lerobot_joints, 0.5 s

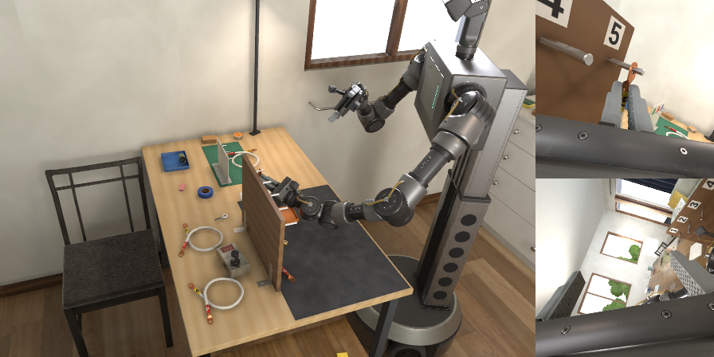R joints 28 8 -31 126 -41 -23 -65, 455 86 1246, 35 93 14, 48 -4 -88, 110. L joints 38 32 -69 64 39 17 -114, 722 247 1019, 87 -42 25, -45 -89 10, 9. Torso joints 856. Base. Camera 610 1553 1924, 5 -82 -57, -100 -9 3
{"right_j1.pos": 28.0, "right_j2.pos": 8.4, "right_j3.pos": -30.8, "right_j4.pos": 126.3, "right_j5.pos": -40.7, "right_j6.pos": -22.9, "right_j7.pos": -65.4, "right_grip.pos": 100, "left_j1.pos": 37.5, "left_j2.pos": 31.8, "left_j3.pos": -69.2, "left_j4.pos": 64.2, "left_j5.pos": 39.1, "left_j6.pos": 16.8, "left_j7.pos": -113.5, "left_grip.pos": 9, "t1.pos": 855.6, "forward.pos": 0.0, "left.pos": 0.0, "turn_left.pos": 0.0}

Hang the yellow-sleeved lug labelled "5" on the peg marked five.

{"right_j1.pos": 28.0, "right_j2.pos": 8.4, "right_j3.pos": -30.8, "right_j4.pos": 126.3, "right_j5.pos": -40.7, "right_j6.pos": -22.9, "right_j7.pos": -65.4, "right_grip.pos": 100, "left_j1.pos": 39.0, "left_j2.pos": 30.2, "left_j3.pos": -68.3, "left_j4.pos": 59.2, "left_j5.pos": 37.9, "left_j6.pos": 19.3, "left_j7.pos": -111.8, "left_grip.pos": 0, "t1.pos": 855.6, "forward.pos": -0.1, "left.pos": 0.0, "turn_left.pos": 0.0}
